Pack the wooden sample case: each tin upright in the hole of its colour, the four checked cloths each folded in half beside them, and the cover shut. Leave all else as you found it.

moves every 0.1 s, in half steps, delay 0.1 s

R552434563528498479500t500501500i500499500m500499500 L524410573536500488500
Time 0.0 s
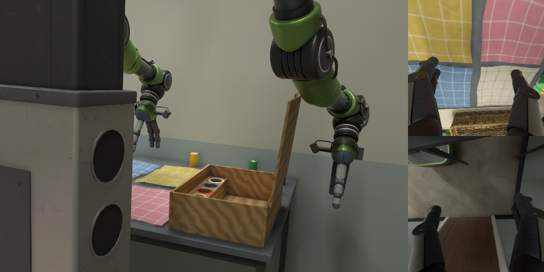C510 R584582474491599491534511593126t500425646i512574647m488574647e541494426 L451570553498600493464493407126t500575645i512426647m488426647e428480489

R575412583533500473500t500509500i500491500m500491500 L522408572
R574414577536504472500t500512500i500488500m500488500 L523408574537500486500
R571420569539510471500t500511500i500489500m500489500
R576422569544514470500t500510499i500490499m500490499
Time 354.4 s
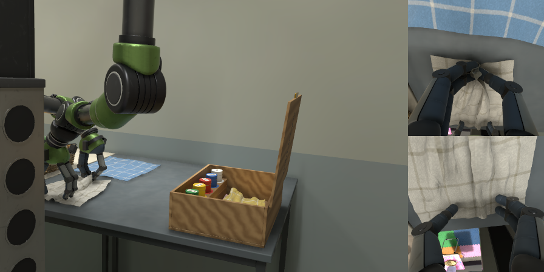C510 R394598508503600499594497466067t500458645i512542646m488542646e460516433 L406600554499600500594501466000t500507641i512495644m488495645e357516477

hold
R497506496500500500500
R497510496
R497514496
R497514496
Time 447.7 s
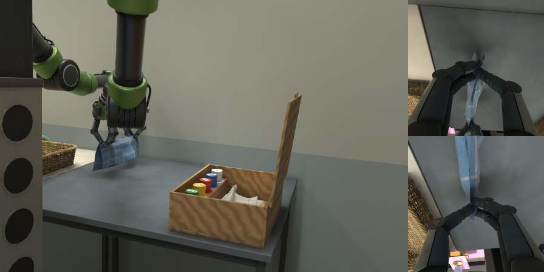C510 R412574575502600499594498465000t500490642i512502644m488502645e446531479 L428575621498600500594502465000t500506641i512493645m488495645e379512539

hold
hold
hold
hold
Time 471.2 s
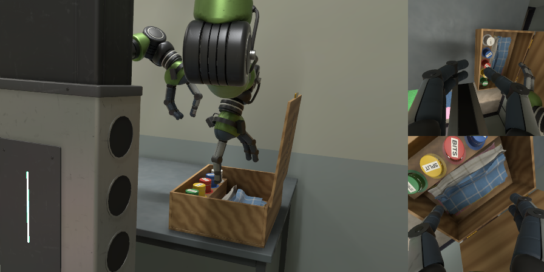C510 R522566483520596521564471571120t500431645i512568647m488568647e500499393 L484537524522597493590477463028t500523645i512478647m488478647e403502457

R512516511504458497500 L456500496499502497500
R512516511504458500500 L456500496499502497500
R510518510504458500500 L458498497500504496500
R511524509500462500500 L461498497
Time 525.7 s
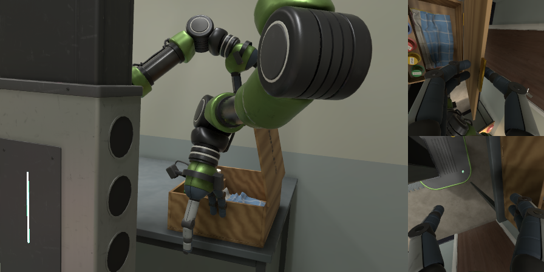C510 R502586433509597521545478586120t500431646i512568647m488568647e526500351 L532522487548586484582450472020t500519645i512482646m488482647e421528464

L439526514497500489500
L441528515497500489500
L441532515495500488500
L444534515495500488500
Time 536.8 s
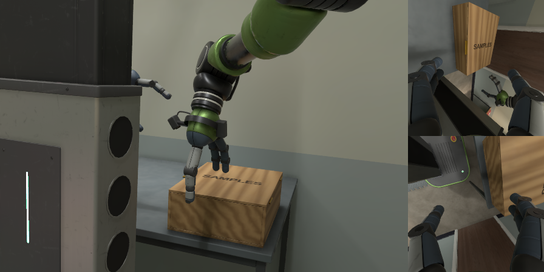C510 R502559433509597520545478586120t500431646i512568647m488568647e527473351 L461535512570567476563426478119t500569645i512433647m488432646e401501437

hold
hold
hold
hold
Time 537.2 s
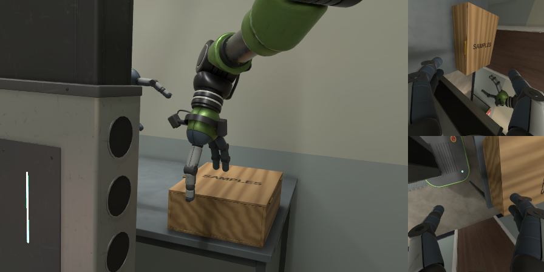C510 R502559433509597521545478586120t500431646i512568647m488568647e527473351 L462535512570567476563426478119t500569645i512433647m488432646e401501437

hold
hold
hold
hold
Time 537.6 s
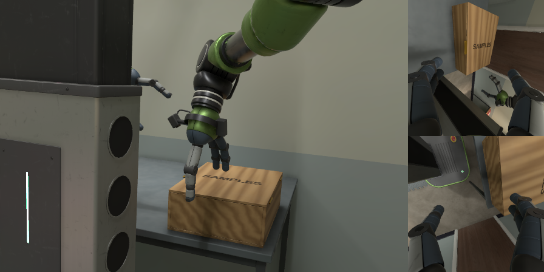C510 R502559433509597521545478586120t500431646i512568647m488568647e527473351 L462535512570567476563426478119t500569645i512433647m488432646e401501437

done
